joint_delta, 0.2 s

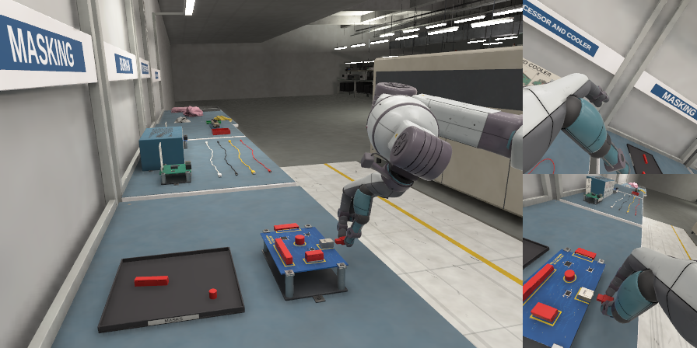R joints 5 103 32 139 70 -113 164, 518 -472 75, 29 -9 -95, -28 -96 0, 3, tips 22 41 153, 24 74 155, 9 55 85. L joints 85 18 -7 125 53 -79 71, 713 39 357, 18 -92 -34, -96 -10 -26, 119, tips 21 14 152, 30 -130 154, 6 -130 154. Torso joints 286. Base. Camera 1048 144 434, -44 -86 -26, -88 47 -3

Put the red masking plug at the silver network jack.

R495511503494506507503497t501503499i500497499m500500500 B500500500
